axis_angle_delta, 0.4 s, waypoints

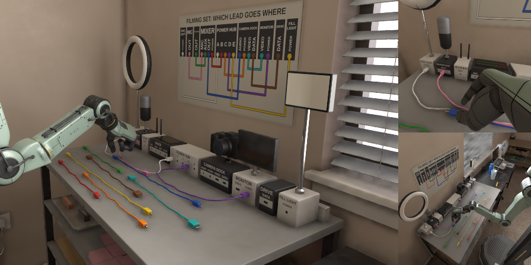R 527 319 850, -8 52 -85, 99 10 -3, 5, tips 20 38 148, 21 74 150, 8 52 89, -13 48 79. Base. Camera 209 -1006 1217, 44 87 -22, 89 -45 3

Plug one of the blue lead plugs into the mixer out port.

position: -0.3 1.6 -2.7; rotation: -0.04 -0.55 -0.83 0.1; gripper: 0.6; thumb: 0.0 0.0 0.0; index: 0.0 0.0 0.0; middle: 0.0 0.0 0.0; ring: 0.0 0.0 0.0
base: 0.0 0.0 0.0
